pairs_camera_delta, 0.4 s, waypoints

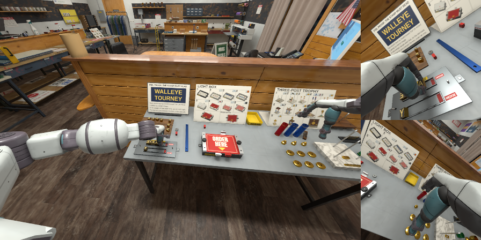R 625 19 571, 0 74 67, 12 -66 74, 119, tips 21 -14 152, 30 130 154, 6 130 155. L -128 140 798, 0 75 66, -7 66 -75, 8, tips 21 -38 153, 23 -77 155, 9 -56 79. Base. Head 7 42. Camera 688, 0 -74 -67

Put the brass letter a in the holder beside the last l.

R: position x=+0 y=+0 z=+0 thumb thumb_x=+0 thumb_y=+0 thumb_z=+0 index index_x=+0 index_y=+0 index_z=+0 middle middle_x=+0 middle_y=+0 middle_z=+0 | L: position x=+1 y=+1 z=+3 rotation rx=+0.0 ry=-1.4 rz=-1.3 grip=-8 thumb thumb_x=+1 thumb_y=-14 thumb_z=-4 index index_x=+2 index_y=+13 index_z=-4 middle middle_x=+0 middle_y=+0 middle_z=+0 | base forward=+0 left=+0 turn_left=+0.0
